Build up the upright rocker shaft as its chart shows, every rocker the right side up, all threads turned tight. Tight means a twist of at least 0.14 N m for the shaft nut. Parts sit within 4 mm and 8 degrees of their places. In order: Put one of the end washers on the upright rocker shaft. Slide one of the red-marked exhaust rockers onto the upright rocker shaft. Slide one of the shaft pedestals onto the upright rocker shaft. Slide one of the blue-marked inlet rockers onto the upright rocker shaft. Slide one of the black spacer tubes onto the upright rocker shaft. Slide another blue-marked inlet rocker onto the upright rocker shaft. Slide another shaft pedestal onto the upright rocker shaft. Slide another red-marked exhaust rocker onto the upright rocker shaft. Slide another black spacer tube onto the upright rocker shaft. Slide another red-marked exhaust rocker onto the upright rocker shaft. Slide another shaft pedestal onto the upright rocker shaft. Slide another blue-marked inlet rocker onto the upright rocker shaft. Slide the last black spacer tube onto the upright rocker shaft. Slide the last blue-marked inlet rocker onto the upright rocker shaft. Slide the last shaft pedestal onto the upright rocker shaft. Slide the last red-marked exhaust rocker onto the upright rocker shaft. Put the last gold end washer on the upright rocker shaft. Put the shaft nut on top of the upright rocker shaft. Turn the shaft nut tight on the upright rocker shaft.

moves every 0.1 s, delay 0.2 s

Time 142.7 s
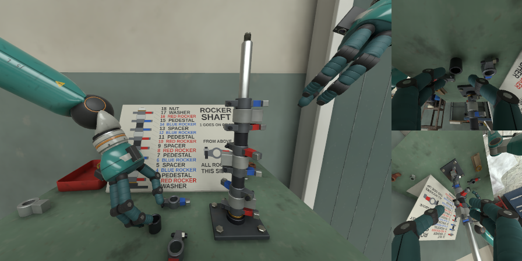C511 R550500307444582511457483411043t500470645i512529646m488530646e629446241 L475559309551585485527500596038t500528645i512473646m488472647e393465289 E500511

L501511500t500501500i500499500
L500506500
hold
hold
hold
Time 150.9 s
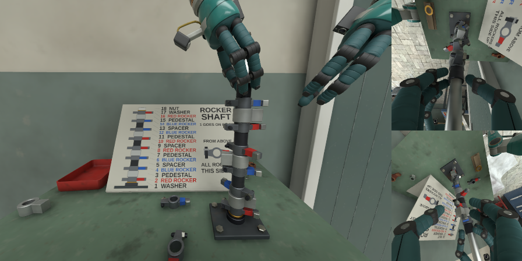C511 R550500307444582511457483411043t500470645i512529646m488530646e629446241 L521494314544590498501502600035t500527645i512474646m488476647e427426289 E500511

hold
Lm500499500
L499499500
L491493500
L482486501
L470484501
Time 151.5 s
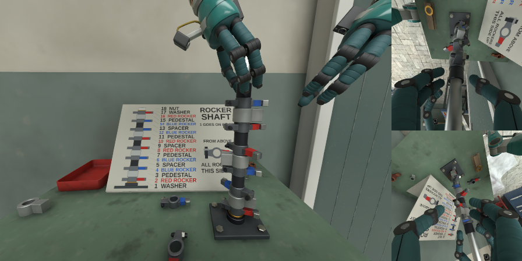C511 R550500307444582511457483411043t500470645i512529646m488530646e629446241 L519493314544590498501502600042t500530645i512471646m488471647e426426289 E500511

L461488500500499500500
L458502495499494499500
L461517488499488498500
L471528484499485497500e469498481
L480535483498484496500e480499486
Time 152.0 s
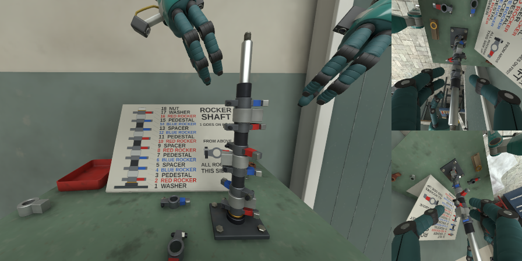C511 R550500307444582511457483411043t500470645i512529646m488530646e629446241 L499492312546589502491502600043t500530645i512471646m488471647e406426281 E500511

L484540487498483496500e485508495
L485544493499483496500e486515502
L486546502499484496500e492519508
L487547509499485496500
L489547516499487497500
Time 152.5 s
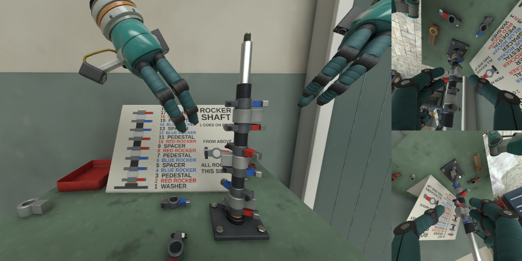C511 R550500307444582511457483411043t500470645i512529646m488530646e629446241 L490515307550585515461507592043t500530645i512471646m488471647e398431279 E500511

L491545521499489497500
L491545523500489497500
L490544523500489497500e496542515
L491540522500489497500e494541511
L493534519501491498500e493537508
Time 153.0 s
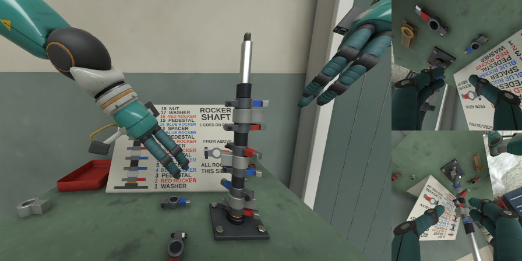C511 R550501306444582512457483411043t500470645i512529646m488530646e629446241 L484540318551583525442511581043t500530645i512471646m488471647e397448288 E500511

L494528514501493498500e493535503
L496519511500495498500e491527500
L498509506500497499500
L499504501
hold
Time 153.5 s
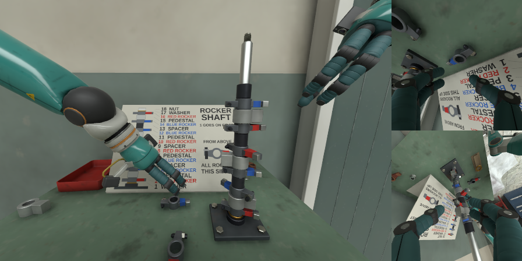C511 R550500307444582511457482411043t500470645i512529646m488530646e629446241 L481553325550581530434513574043t500530645i512471646m488471647e394464290 E500511

hold
L502509501e499512501
L505517502t500497500i500502500m500503500e499524502
L505519501t500499500i500501500m500501500e502523503
L503516501t500496500i500503500m500504500e500520501
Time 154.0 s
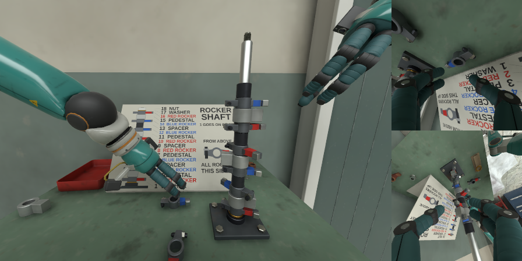C511 R550500307444582512457483411043t500470645i512529646m488530646e629446241 L482557326550581531434513574042t500530645i512471646m488471647e394469290 E500511

L501514500t500500501i500501500m500500501
L500511500m500499500
L500506501i500499500m500499500
hold
hold
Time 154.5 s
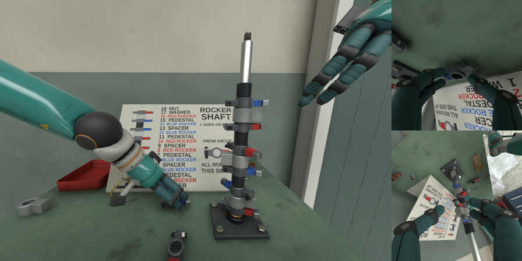C511 R550500307444582511457483411043t500470645i512529646m488530646e629446241 L483564326550581531433513574039t500529646i512473646m488472647e394476291 E500511

hold
Lt500492500i500506502
Li500512499
Li500513498
Li500514496
Lt500497499i500514495
Lt500495498i500514495
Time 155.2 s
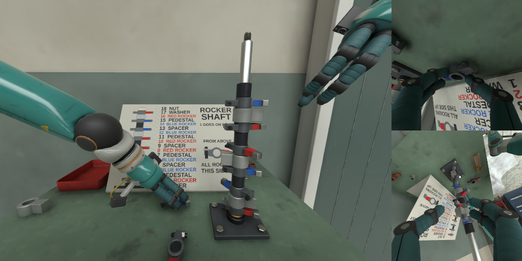C511 R550500307444582511457483411043t500470645i512529646m488530646e629446241 L483564326550581531434513574029t500523646i512481646m488472647e394476291 E500511

Lt500492497i500514495
Lt500488496i500514494
Lt500486495
Lt500483494
hold
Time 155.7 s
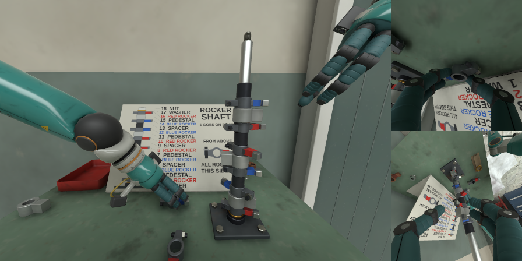C511 R550500307444582511457483411043t500470645i512529646m488530646e629446241 L483564326550581531433513574028t500523646i512484645m488472647e394476291 E500511

hold
L500490499
L500480499
L501470500
L503463499500501500500
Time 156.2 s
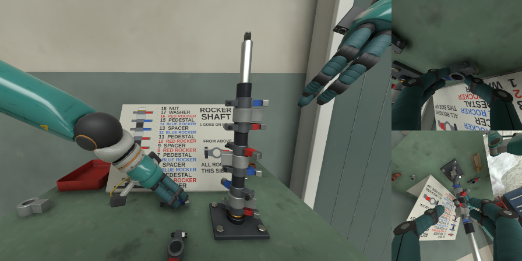C511 R550500307444582511457483411043t500470645i512529646m488530646e629446241 L483561326550581531434513574026t500520645i512481646m488472647e393474290 E500511

L506455499500503500500e502465497
L508452498500504501500e504461497
L510450497500504501500e503463494
Re500499500 L510450496500505500500e503467492
L510448498500505500500
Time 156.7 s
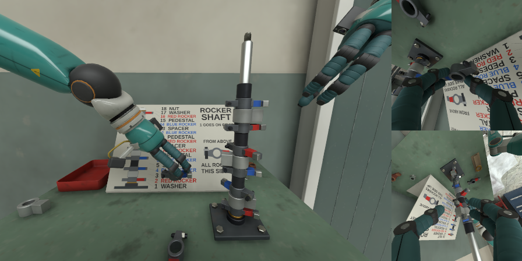C511 R550500307444582511457482411043t500470645i512529646m488530646e629446241 L486538325551581529437512576026t500520645i512481646m488472647e393456288 E500511

L509452496499504500500
L511448497500505500500
L510450497500505500500
L511450498500504500500e504481494
L511450498500504500500e507481495
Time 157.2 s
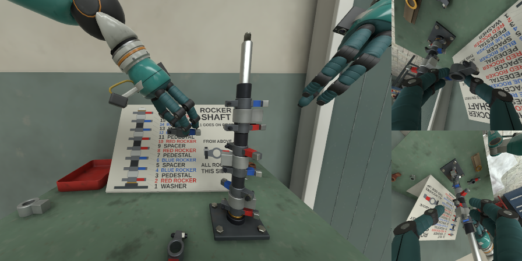C511 R550500307444582511457483411043t500470645i512529646m488530646e629446241 L492510323553581524444512582026t500520645i512481646m488472647e394443283 E500511

L511450497500505500500e508483496
L510450497499505500500
L512450497500504500500
L515452496500504500500
L523457493500504500500
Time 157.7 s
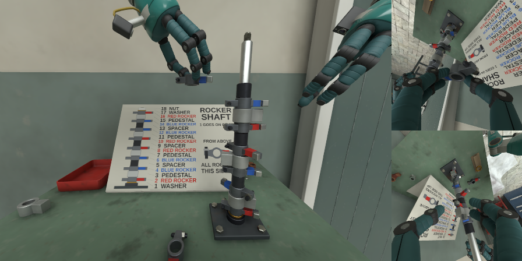C511 R550500307444582511457483411043t500470645i512529646m488530646e629446241 L498482322555581519451513586026t500520645i512481646m488472647e398434281 E500511

L531464491500504500500
L536477490500503500500
L536488489500502500500e530487506
L530495491e524490504
L521499494500501499500e517494503
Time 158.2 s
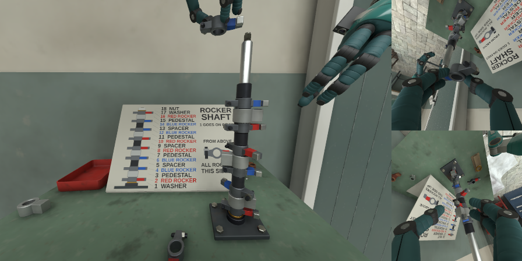C511 R550500307444582511457483411043t500470645i512529646m488530646e629446241 L513463317556581515457513589026t500520645i512481646m488472647e413426284 E500511

L511501497
hold
hold
hold
L500503499499500501500
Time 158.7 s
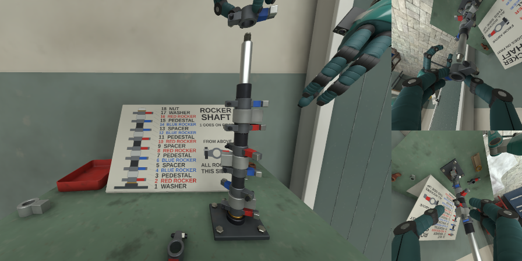C511 R550500306444582511457483411043t500470645i512529646m488530646e629446241 L521463315557581515458513590026t500520645i512481646m488472647e418424285 E500511

L500506499498500501500
L501508500497500501500
L501509500497500501500
L500510500
L499512499
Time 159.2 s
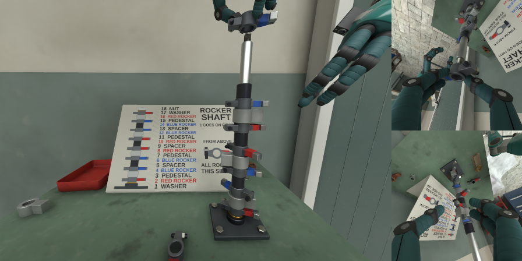C511 R550500306444582511457483411043t500470645i512529646m488530646e629446241 L522466314556582512458516589026t500520645i512481646m488472647e419425286 E500511

L499513499
L500513500
L500513501
L500514500
L500516500
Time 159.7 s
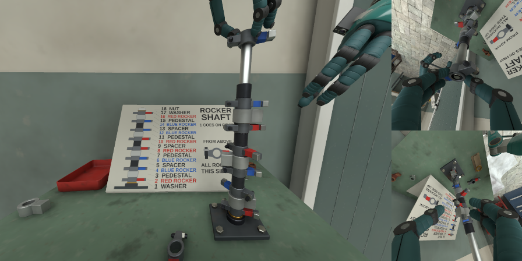C511 R550500306444582511457483411043t500470645i512529646m488530646e629446241 L521474314556582511458516589026t500520645i512481646m488472647e418428288 E500511

L500518500
L500521499
L500523500
L500519500
L500513500
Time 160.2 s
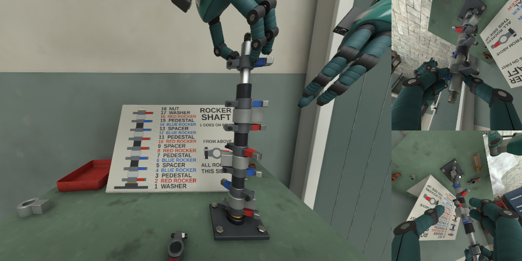C511 R550500306444582511457483411043t500470645i512529646m488530646e629446241 L521484314555582511458516589026t500520645i512481646m488472647e418431290 E500511

hold
L500501499
hold
hold
L500500500t500500501i500513496
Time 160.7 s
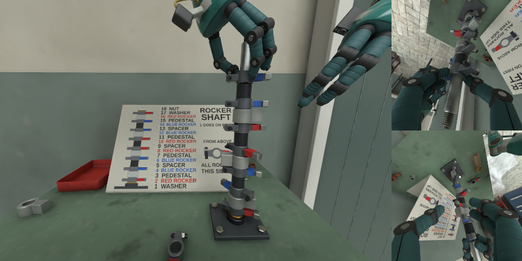C511 R550500306444582511457483411043t500470645i512529646m488530646e629446241 L522488314555582511458516589026t500520645i512481646m488472647e418432290 E500511

Lt500501500i500504499
Li500499500m500499500
Lt500500499i500497500m500497500
Lt500501499i500496500m500496500
Lt500503500i500496500m500495500
Lt500509500i500491500m500495500
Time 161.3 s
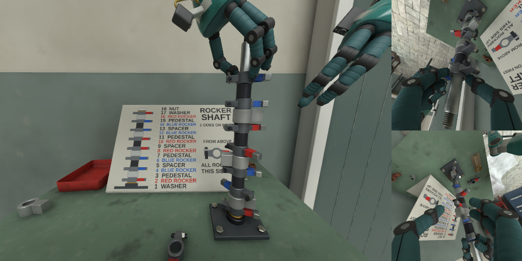C511 R550500306444582511457483411043t500470645i512529646m488530646e629446241 L522488314555582511458516589031t500523645i512479646m488471647e418433290 E500511

Lm500498500
Lm500502500
hold
hold
hold
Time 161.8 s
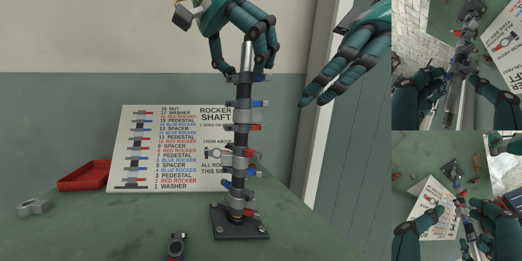C511 R550500306444582511457483411043t500470645i512529646m488530646e629446241 L522488314555582511458516589046t500532645i512470646m488468647e418433290 E500511

L498499500
L491493499
L482486497
L471484494
L461487492
L454496494500501501500e460504479
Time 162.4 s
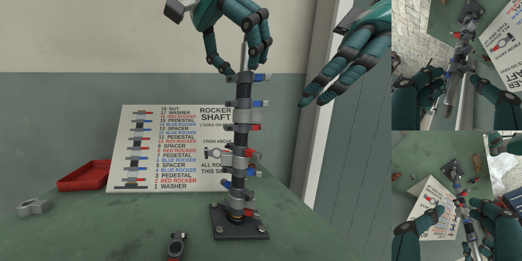C511 R550500306444582511457483411043t500470645i512529646m488530646e629446241 L516484313556582512458516589046t500532645i512470646m488469647e410432287 E500511

L451506497501502501500e459510478
L453516500501504501500e461516480
L456523503501504501500e466518481
L457528505501504501500
L457529505502504501500
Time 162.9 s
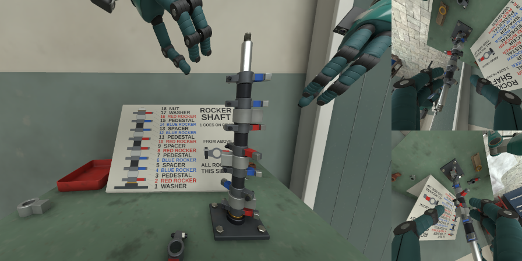C511 R550500306444582512457483411043t500470645i512529646m488530646e629446241 L491487311555583511461514591046t500532645i512470646m488469647e388438276 E500511

L457528505502504501500
L458528504501505501500
L458528504501505501500
L457528505502504501500
L457529505502504501500
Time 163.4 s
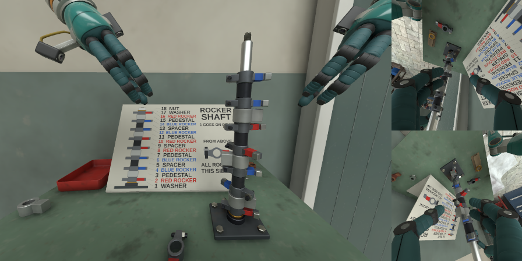C511 R550500307444582511457483411043t500470645i512529646m488530646e629446241 L467502314555583509469511594046t500532645i512470646m488469647e374448264 E500511

L457529505501504501500
L458528505501504501500
L458528505502504501500
L457529504502504501500e494503487
L457529504502504501500
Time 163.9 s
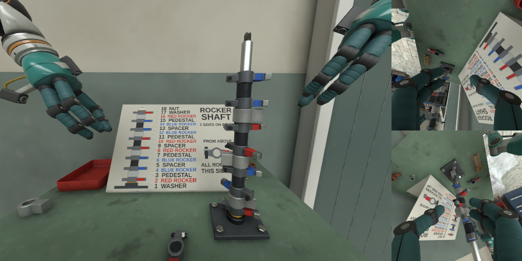C511 R550500307444582511457483411043t500470645i512529646m488530646e629446241 L443518316555583507476508597046t500532645i512470646m488469647e367454254 E500511

L458528505502505501500
L458529505501505501500
L458529505502504501500
L458529504502504501500
L458528504502504501500
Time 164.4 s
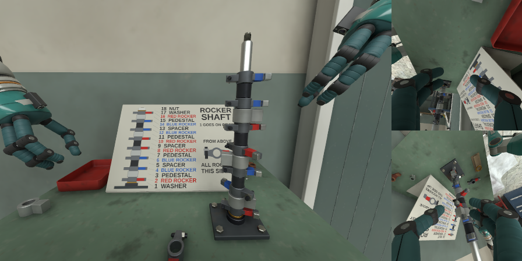C511 R550500307444582511457483411043t500470645i512529646m488530646e629446241 L419534319554584505484504599046t500532645i512470646m488469647e365458251 E500511

L459528505502504501500
L462526504502504501500
L466523503501503501500
L474518503501503501500
L481513502e503505507
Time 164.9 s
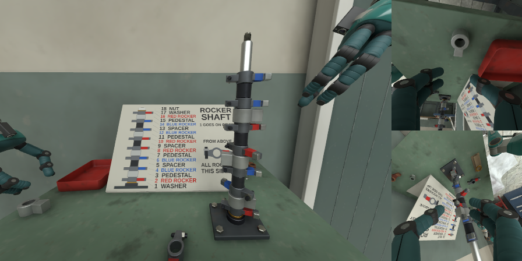C511 R550500307444582511457483411043t500470645i512529646m488530646e629446241 L397549321553585504491501600046t500532645i512470646m488469647e365464255 E500511

L490507501
hold
hold
hold
L504508499500501500500
L508516499
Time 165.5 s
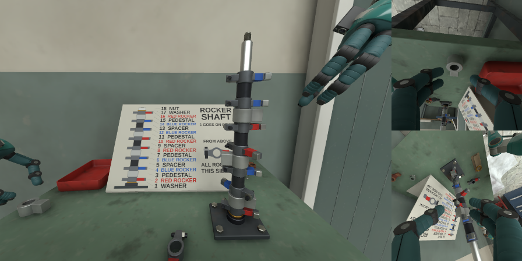C511 R550500307444582511457483411043t500470645i512529646m488530646e629446241 L390554321553585503494500600046t500532645i512470646m488469647e366465257 E500511

L508518499500501500500
L505516499
L502513499
L501511499
L500506500
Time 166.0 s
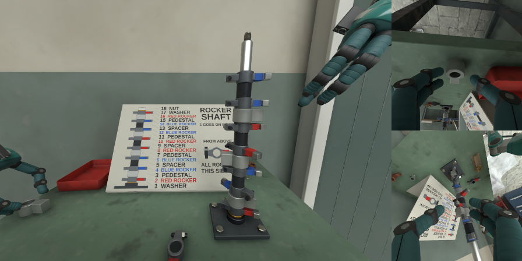C511 R550500307444582511457483411043t500470645i512529646m488530646e629446241 L393561321553585502495500600046t500532645i512470646m488469647e367469259 E500511

L500502500
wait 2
Lt500496501i500504501m500505500
hold
Lt500495500i500504500m500505500
Lt500494500i500505500m500505500
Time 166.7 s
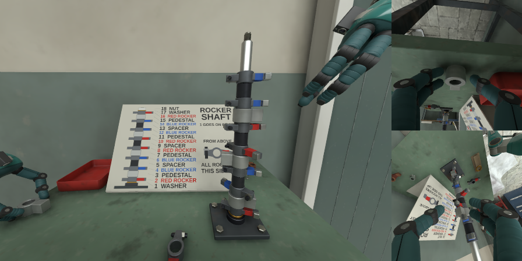C511 R550500307444582511457483411043t500470645i512529646m488530646e629446241 L393564321553585503495500600042t500530646i512471647m488471647e367470260 E500511

Lt500494500i500506500m500505500
Lt500494500i500505500m500505500
Lt500498500i500501500m500501500
Lt500493497i500505498m500505498
Lt500487495i500509497m500509497
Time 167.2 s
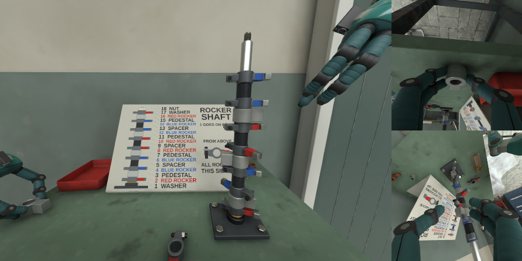C511 R550500307444582511457483411043t500470645i512529646m488530646e629446241 L393563321553585503495500600031t500524646i512476647m488476647e367470260 E500511

Lt500484494i500512496m500512496
hold
L500500500i500513496m500512496
L500495500
L500486500
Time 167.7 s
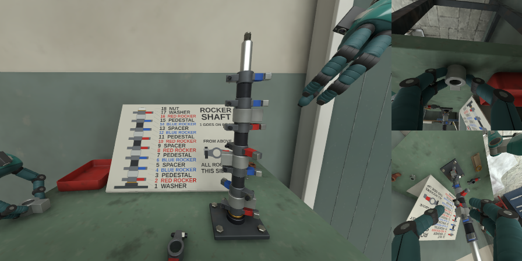C511 R550500307444582511457483411043t500470645i512529646m488530646e629446241 L393564321553585503495500600028t500522645i512477646m488478646e367470260 E500511

L503475500
L510466500
L520463499500499500500
L531463498
L537464498500498500500
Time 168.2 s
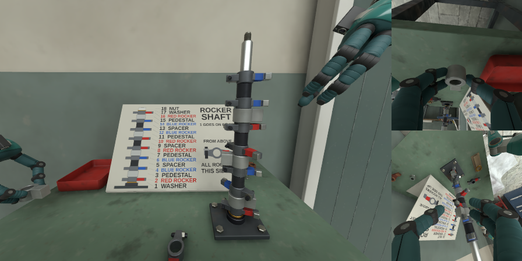C511 R550500307444582511457483411043t500470645i512529646m488530646e629446241 L398550320553585503494500600028t500522645i512477646m488478646e366463255 E500511

L540465498500498500500
L540465498500498500500
L540465498500498500500
L540465498500498499500
L540465498500498499500e504490504
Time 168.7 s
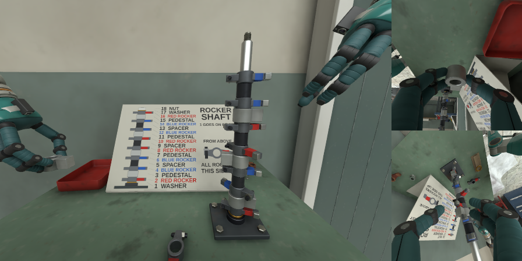C511 R550500307444582511457483411043t500470645i512529646m488530646e629446241 L419530319552585506490499600028t500522645i512477646m488478646e365457250 E500511

L539465498499498500500e505489507
L540465498499498500500
L540466497500498500500
L540466497500498499500
L540465498500498499500
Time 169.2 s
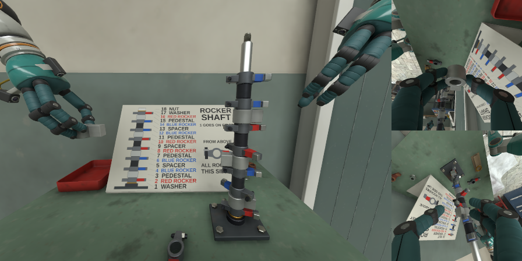C511 R550501306444582511457483411043t500470645i512529646m488530646e629446241 L442511318552585507487500599028t500522645i512477646m488478646e368452255 E500511

L540465498500498500500
L540466498500498500500e516484519
L540466498500498499500
L540465498500498499500
L540465497500498500500
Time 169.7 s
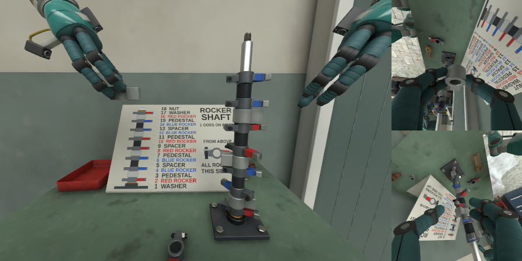C511 R550500306444582511457483411043t500470645i512529646m488530646e629446241 L464492317552585509483500598028t500522645i512477646m488478646e376445265 E500511

L540466497500498500500
L540466498500498500500
L540466498500498500500
L542467498500498499500e534477515
L544472497500498499500
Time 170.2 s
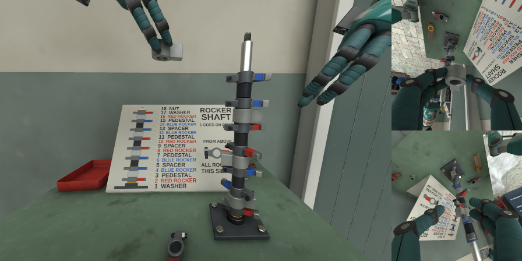C511 R550500307444582511457483411043t500470645i512529646m488530646e629446241 L486473316551585511479500598028t500522645i512477646m488478646e391435276 E500511

L547478497500498500500
L547484498500498500500
L545490498
L538496497501499499500
L528499498
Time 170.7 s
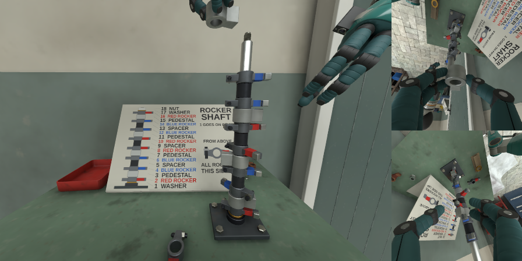C511 R550500307444582511457483411043t500470645i512529646m488530646e629446241 L511462314551585512476500597028t500522645i512477646m488478646e413425284 E500511

L517500499
L507500500
L501500500
hold
hold
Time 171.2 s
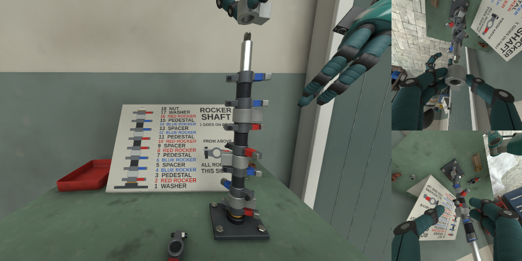C511 R550500307444582511457483411043t500470645i512529646m488530646e629446241 L520461314551585514475500597028t500522645i512477646m488478646e420423285 E500511

L500506500499500500500
L501512500498500500500
L501514500e500502502
L501513500499500500500e500501501
L500513500
L499515499
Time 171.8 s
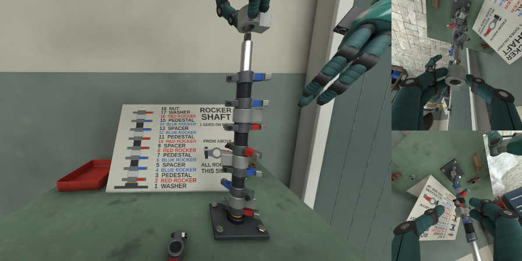C511 R550500306444582511457483411043t500470645i512529646m488530646e629446241 L520467314551585512475501597028t500522645i512477646m488478646e420425286 E500511

L500514500
L500513500
L500513500
L500514500
L500515500
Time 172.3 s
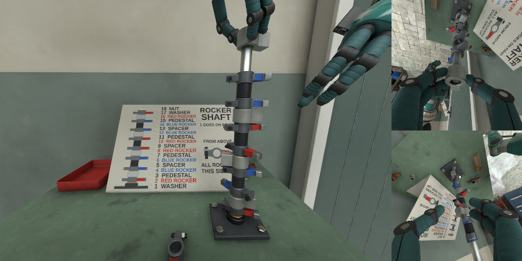C511 R550500306444582511457483411043t500470645i512529646m488530646e629446241 L520474314551585512475502597028t500522645i512477646m488478646e419427288 E500511

L500515500
L500514500
L500511500
L499506500
hold
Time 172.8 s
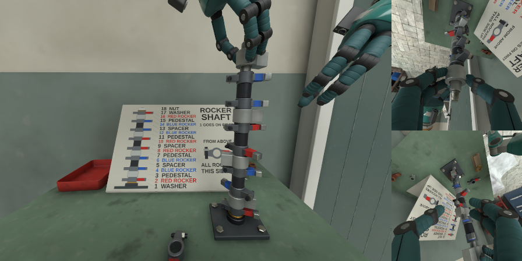C511 R550500306444582511457483411043t500470645i512529646m488530646e629446241 L520482314551585512475502597028t500522645i512477646m488478646e419430289 E500511

hold
hold
Lt500492498i500507499m500506499
Lt500501500i500501500m500501500
Lt500501500i500499500m500499500
Lt500502500i500497500m500497500
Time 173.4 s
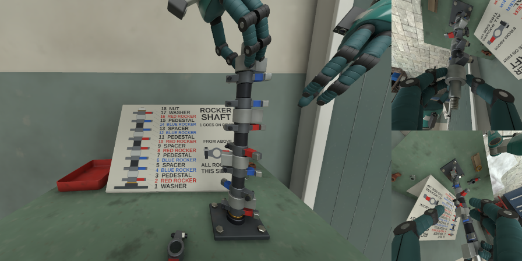C511 R550500306444582511457483411043t500470645i512529646m488530646e629446241 L520483314551585512475502597030t500523646i512476647m488477647e419430289 E500511

Lt500503500i500496500m500496500
Lt500507500i500493500m500493500
Li500495500m500495500
hold
hold
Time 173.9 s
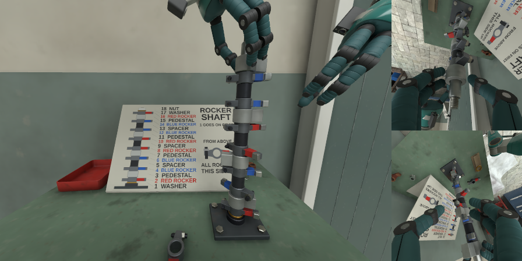C511 R550500306444582511457483411043t500470645i512529646m488530646e629446241 L520483314551585512475502597043t500530646i512470647m488470647e419430289 E500511

Lm500499500
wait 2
L496496499
L487489497
L475485494
L463485492
L461493491500504500500
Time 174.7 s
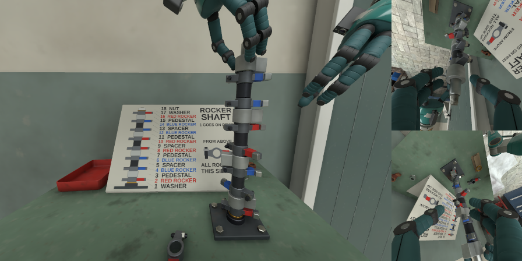C511 R550500306444582511457483411043t500470645i512529646m488530646e629446241 L516480313551585512475502597046t500532646i512469647m488469647e413429287 E500511

L466507491499509500500
L477520493499513500500e478516496
L488526495499515499500
L494529496498515499500
L495529496498515499500
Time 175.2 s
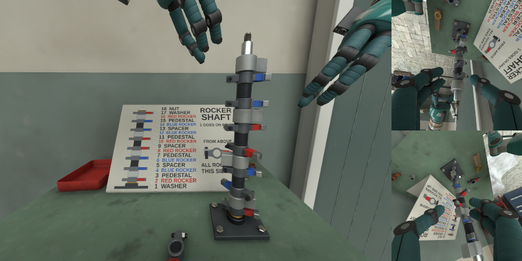C511 R550500306444582511457483411043t500470645i512529646m488530646e629446241 L499483308553585504489502599046t500532646i512469647m488469647e398436283 E500511

L496529497499515499500
L496529497499514500500
L495529496499514500500
L495529496499515499500
L496529496499515499500
